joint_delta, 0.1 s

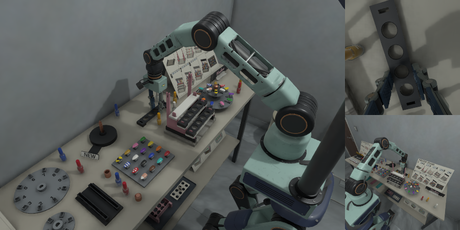R joints -8 53 -16 78 16 52 -103, 622 -23 26, -1 0 -100, 100 0 -1, 39. Torso joints 313. Base. Camera -21 687 796, 46 -60 -65, -79 -61 0

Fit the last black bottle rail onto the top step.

R500499500500500501500493 B500500500
